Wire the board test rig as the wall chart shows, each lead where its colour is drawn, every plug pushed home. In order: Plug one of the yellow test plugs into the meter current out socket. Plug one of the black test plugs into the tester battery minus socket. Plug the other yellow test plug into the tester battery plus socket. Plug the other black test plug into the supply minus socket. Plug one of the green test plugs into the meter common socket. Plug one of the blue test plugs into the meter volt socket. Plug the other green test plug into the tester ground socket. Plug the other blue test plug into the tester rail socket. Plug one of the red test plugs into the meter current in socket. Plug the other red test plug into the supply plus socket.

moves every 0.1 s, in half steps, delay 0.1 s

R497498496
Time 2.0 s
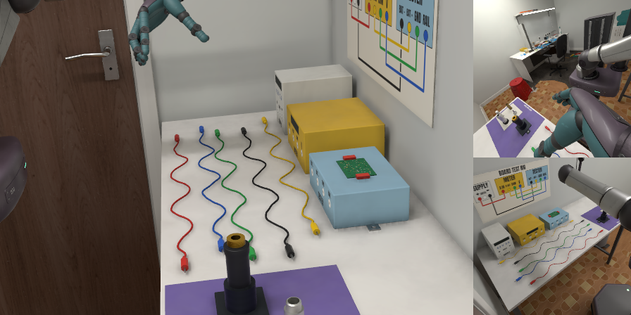C522 R466556537538567436411507454096t515488623i521606624m504606625r487607622l472604602e383532586

Rm500498500
Ri498500500m500481499r500489501l500498501
Ri496500500m500456485r500458494l502476507
Ri495500500m502445462r502436467l506446496
Rm502458456r503449447l507439468
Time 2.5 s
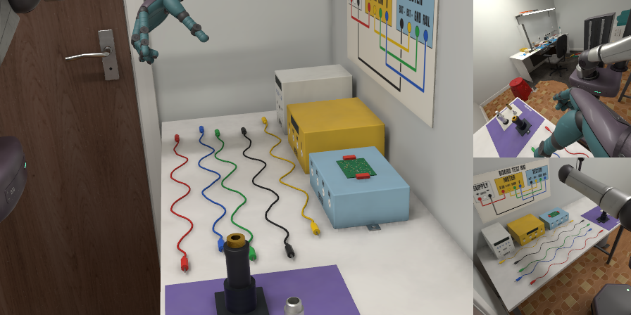C522 R466556537538567436411507454086t515488623i518605624m504573618r487578620l473590608e383532586

Ri498500500m502482468r502476456l504462454
Rl502488463
Rm500499494l500500483
Rm500500496r500501495l501500494
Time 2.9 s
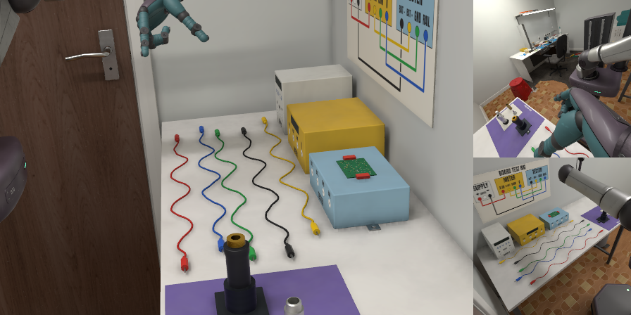C522 R466556537538567436411507454071t515488623i516605624m506544579r490539571l478539565e383532586

R499502497r500500498
R504508495504496502500r500500498
R512520493506492505500r500500499
R521536488513486510500
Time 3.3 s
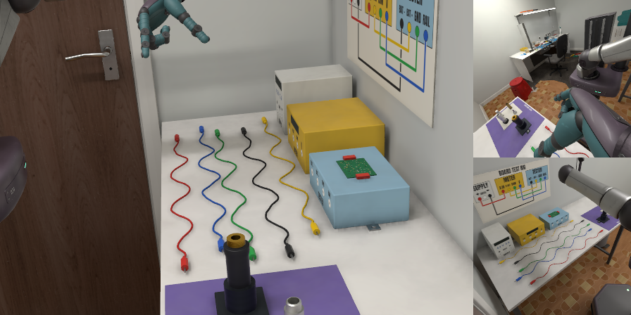C522 R466557537538567437412507454072t515488623i516605624m506544575r490540568l479539560e384532586

R530556483517480515500
R538574480524474520500
R544592481527468522500
R547608485534462523500
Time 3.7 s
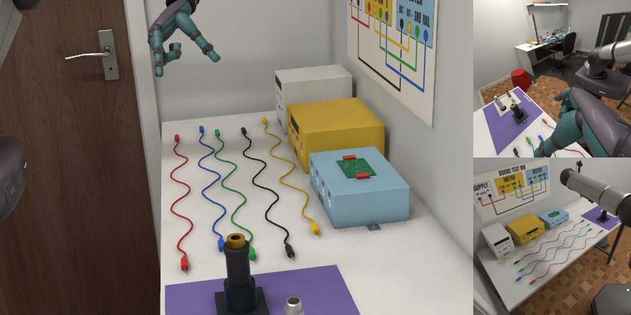C522 R472567535538577449417504444072t515488623i516605624m506544575r490540567l479539559e386530585

R548622492540458523500
R547634500544452523500e539470465
R541642511550448521500e539466459
R535646523552444516500e541464455
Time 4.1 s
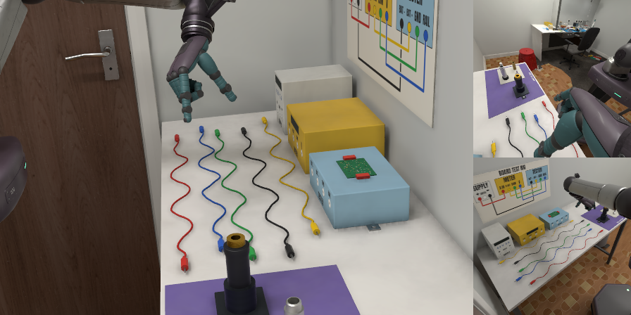C522 R480586535536589473430507428072t515488623i516605624m506544575r490540567l479539559e392527581

R529644538555442510500e540464453
R522638552556440504500e540462448
R516626565556440498500e540460444
R509610575553442490500e538460438
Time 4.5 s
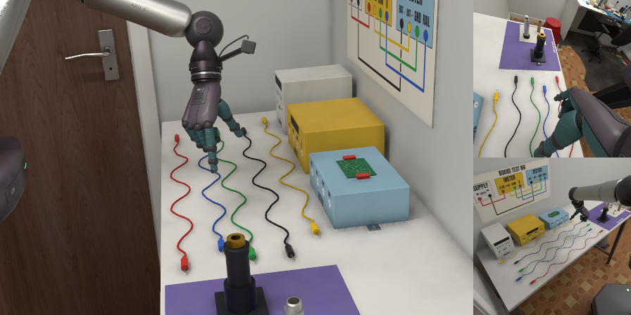C522 R486614544530594519460530414072t515488623i516605624m506544575r490540567l479539559e399521573

R504590581551444482500e535460435
R497570585548446474500e531460430
R493548585540450466500e528460427
R491526580531456462500
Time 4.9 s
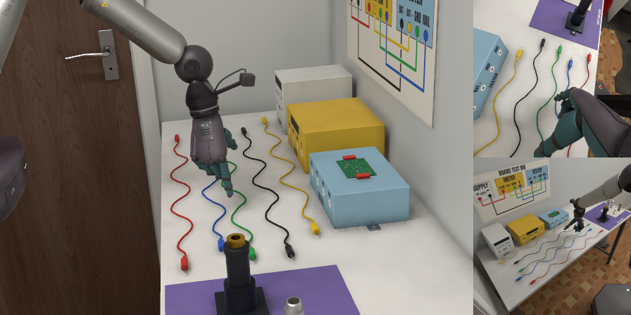C522 R487629559527580554492557419072t515488623i516605624m506544575r490540567l479539559e406515562

R488504572524462458500
R484488561515466454500
R481474549507470452500
R475462535496476452500e505466429
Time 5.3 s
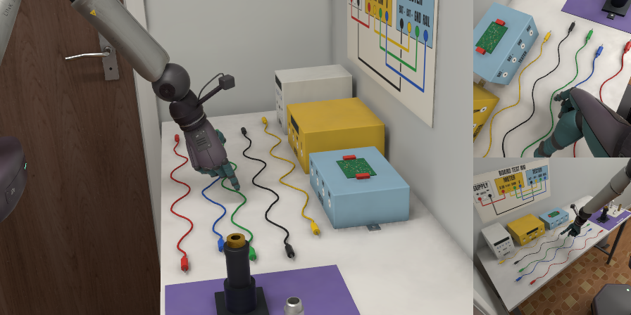C522 R485631571529566569521566428072t515488623i516605624m506544575r490540567l479539559e409508550

R470456521488480455500e500470434
R462456511480482457500e498474439
R452460504473482463500e498480444
R440468500467482467500e501484452
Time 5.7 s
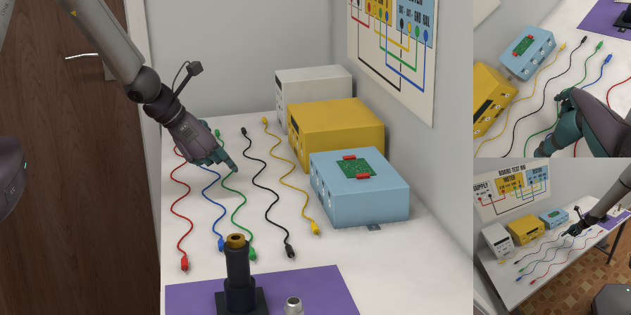C522 R480623576538561570550551429072t515488623i516606624m506544575r490540567l479539559e409503539

R429476500465482472500e503490461
R425484500465482477500e507496470
R420492502467480482500e511500477
R421496503469480485500e513504482
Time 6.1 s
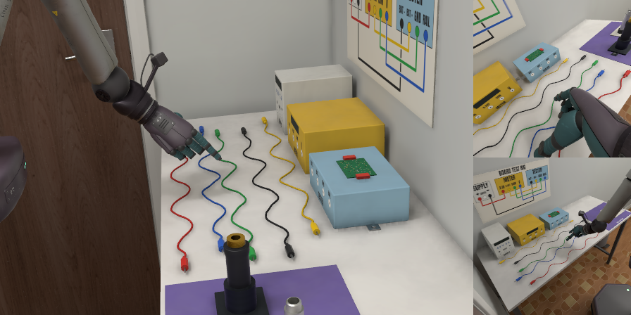C522 R470620576541567562562529427072t515488623i516606624m506544575r490540567l479539559e409500531

R423496503470480488500e516506485
R428496502474480490500e514506489
R436494500477482492500e513506491
R445494498481484493500e512506493
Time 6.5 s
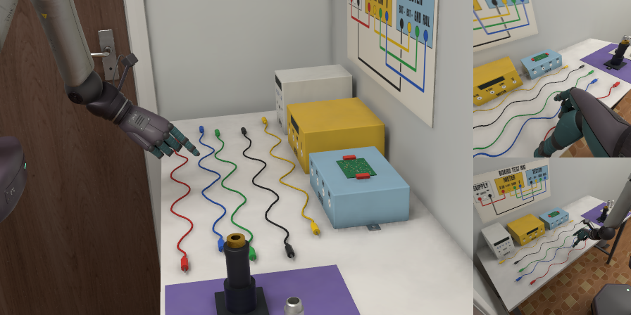C522 R456620577539575553573510432072t515488623i516605624m506544575r490540567l479539559e412501529

R454494498485486495500e512504494
R466494497489490495500e509504495
R477496498491492496500e507504499
R486496498e504502497
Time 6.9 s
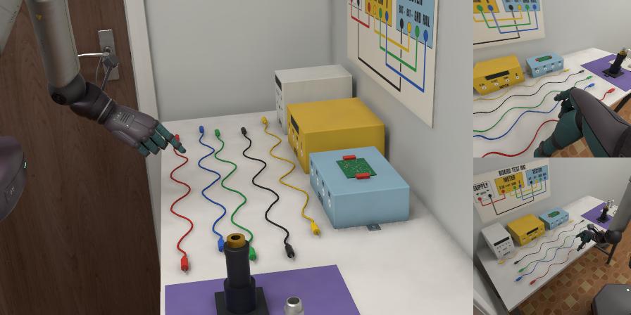C522 R449619576538578549578502437072t515488623i516605624m506544575r490540567l479539559e413502528

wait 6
R497498496
hold
hold
R497498496
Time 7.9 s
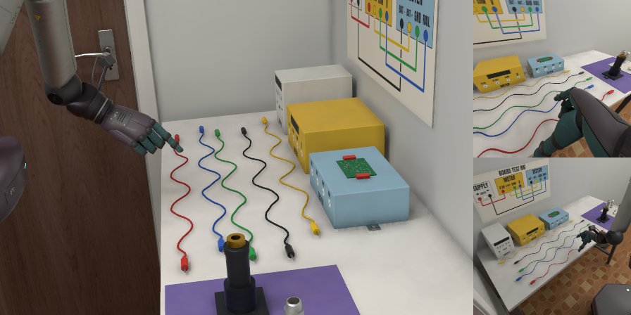C522 R448619576538579548579500439072t515488623i516605624m506544575r490540567l479539559e414502527

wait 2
B502502500
B508508499
B517517498
B527526496
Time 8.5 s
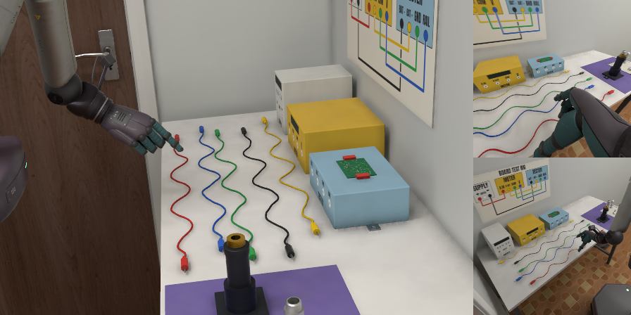C522 R448618576538579548579500439072t515488623i516605624m506544575r490540567l479539559e415502529

B535534495
B540540495
B543542495
B542541494
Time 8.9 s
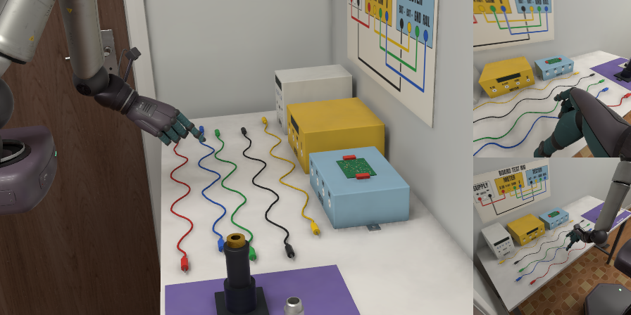C522 R462619591538579548578500438072t515488623i516605624m506544575r490540567l479539559e427502543

B539538494
B533533496
B525525497
B516516498
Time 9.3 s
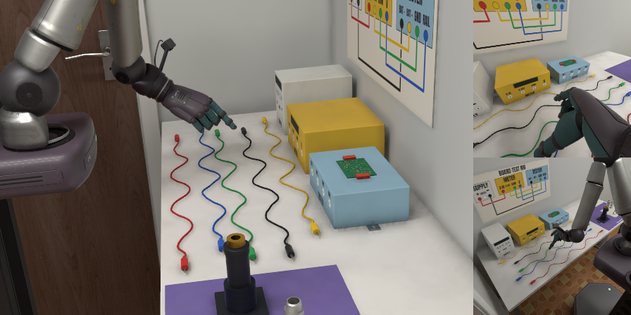C522 R477619607539579547577500436072t515488623i516605624m506544575r490540567l479539559e443502561

hold
hold
hold
hold
